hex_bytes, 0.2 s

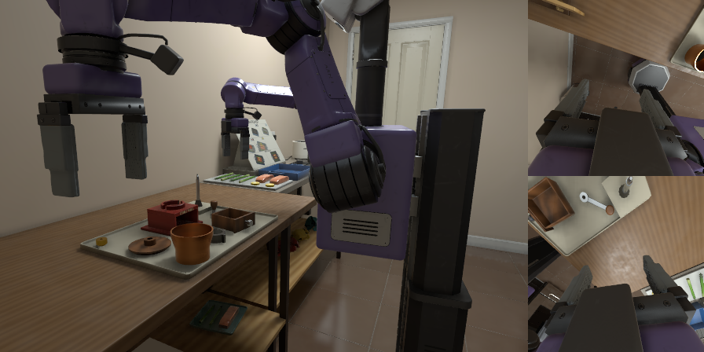R -99 131 1107, 0 100 1, -66 0 75, 94. L -190 73 379, 0 100 0, 34 0 94, 94. Base. Camera 324, 0 18 98, 100 -1 0

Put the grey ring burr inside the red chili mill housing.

9D16C48EB7FD8013E5000800800800800800800000800800800
